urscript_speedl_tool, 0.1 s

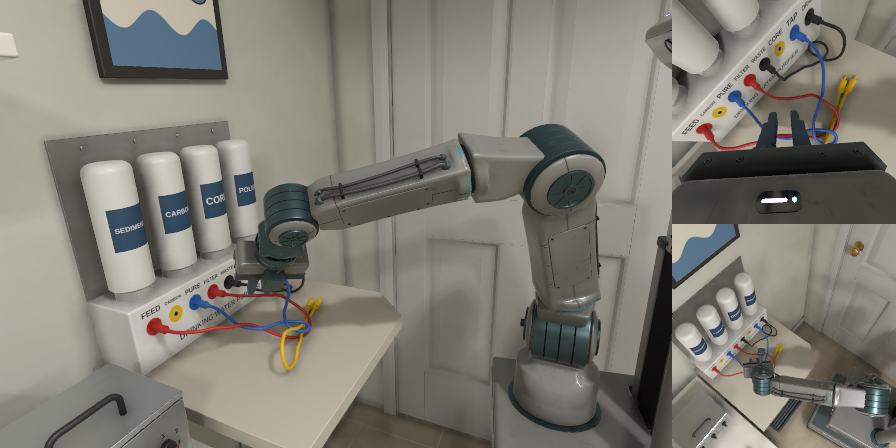R -155 311 659, -38 73 57, 91 20 35, 18. Base. Camera 424, -2 29 96, 100 6 0

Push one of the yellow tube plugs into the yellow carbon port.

speedl(in_tool([0.038, 0.168, 0.015, -0.30, 0.13, 0.63]), a=5)
rq_move(212)
set_base([0.000, 0.000, 0.00])
